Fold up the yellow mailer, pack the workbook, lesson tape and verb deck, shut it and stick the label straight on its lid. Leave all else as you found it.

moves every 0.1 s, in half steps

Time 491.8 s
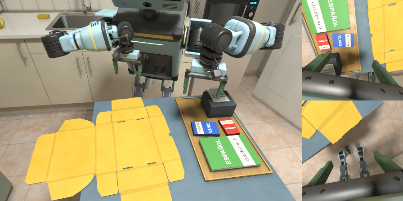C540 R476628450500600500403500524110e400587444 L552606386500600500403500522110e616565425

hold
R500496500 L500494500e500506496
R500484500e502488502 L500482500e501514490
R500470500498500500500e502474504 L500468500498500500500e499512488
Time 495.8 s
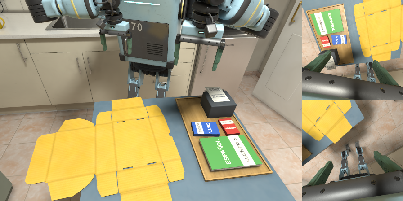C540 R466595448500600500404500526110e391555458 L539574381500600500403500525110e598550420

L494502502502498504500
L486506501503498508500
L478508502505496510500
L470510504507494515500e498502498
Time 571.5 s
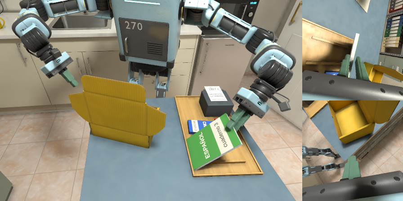C540 R425618411553583486460510409000e365565489 L571616351445574460421439496016e625579447

L498508498497504510484
L504506500
hold
L502498500
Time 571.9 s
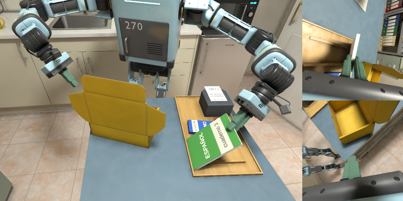C540 R425618411553583486460510409000e365565489 L572617351443571460423436497010e625581447

L504480500500500498500
L508456501
L514436501500500498500
L518432501500500498500
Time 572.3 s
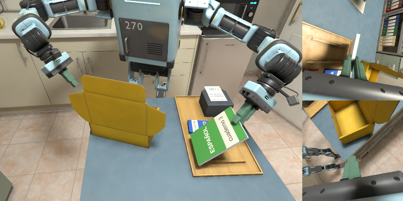C540 R425618411553583486460510409000e365565489 L574605352444573460421438497010e626576447

L516442499
L510460499
L506478498500500500500
L502492500
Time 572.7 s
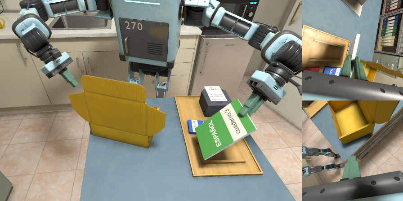C540 R425618411553583486460510409000e365565489 L576600351445573460421439497010e626575446

hold
hold
L481488514498508500500e504490502
L459478531498518498500
L434466551498526494500
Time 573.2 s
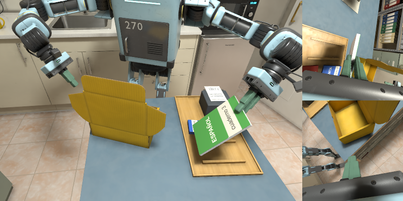C540 R425617411553583486460510409000e365564489 L572597355443574463420440502010e626573447

L411464563501532492500
L397464560498530494500
L394474549498522498500
L388486541500514500500
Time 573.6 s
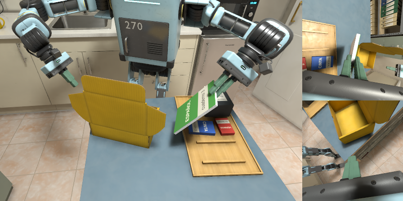C540 R425618411553583486460510409000e365564489 L550591367441577475419444519010e623574442

L385494535
L379500532e452516454
L377500530e446514451
L379502528
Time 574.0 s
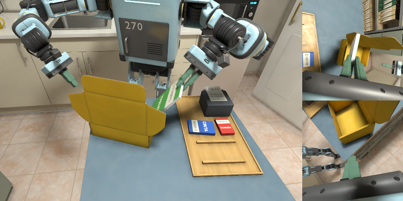C540 R425618411553583486460510409000e364565489 L524591375441577477420444521010e612578433

L381500528
L383502529
L385510527
L400526524
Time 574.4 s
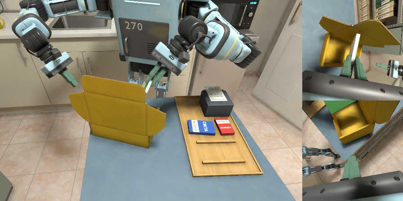C540 R425618411553583486460510409000e364565489 L499592381440577477420444521010e595582423

L418544519
L435558515502500504500
L449564512
L465560507
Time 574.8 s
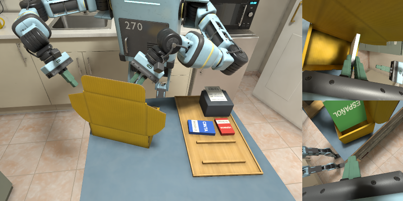C540 R425618411553583486460510409000e364565489 L483604384440576477420443521010e585589421

L480552504
L490546501500498500500
L496548502502498496516e498512506
L512548497511500493500
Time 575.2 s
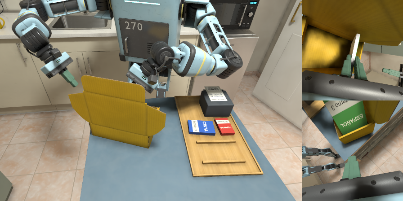C540 R425618411553583486460510409000e364565489 L480615385441577477419444520012e583594423

L529546490519500488539
L537560489528504482500
L537568491528512478531
L528572496524518474500
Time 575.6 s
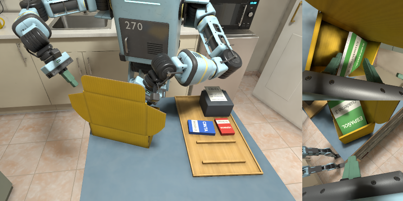C540 R425618411553583486460510409000e365565489 L487628383451587494413452514065e581594422

L520572502519522469517
L512568503509520467500
L508558503501514464500
L508532501493508461500
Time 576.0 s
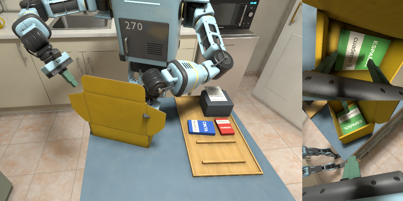C540 R425618411553583486460510409000e364565489 L491643383474596507407473523082e571593420

L512502499489506459503
L516454497492508471500
L524422500495514486504e505452482
L548434502497532494500
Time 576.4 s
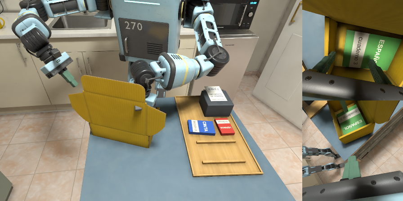C540 R425618411553583486460510409000e365565489 L494635383495600501405494531089e566585416

L572468506498552498504
L584490507500562498500
L590492507498564498503
L594498506498564498500
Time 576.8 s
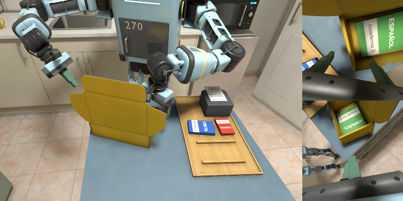C540 R425618411553583486460510409000e365565489 L512630384497600501427497568096e582582417

L602502502498564498500
L610510499500562498500
L621516498498564498500
L625520496498564500500e588478547
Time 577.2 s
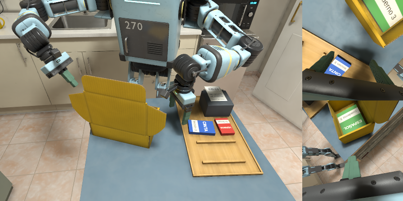C540 R425618411553583486460510409000e365565489 L536632384499600501468499595096e601579425

L623518496498562498500
L601514496498550498500
L568512498500536498500
L536506499500520500500
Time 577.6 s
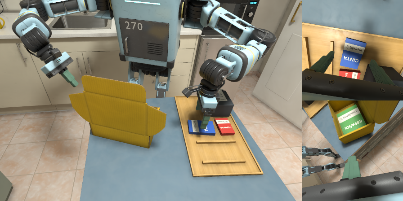C540 R425618411553583486460510409000e365565489 L558635383500600500505500600096e615575434

hold
hold
hold
L500512500
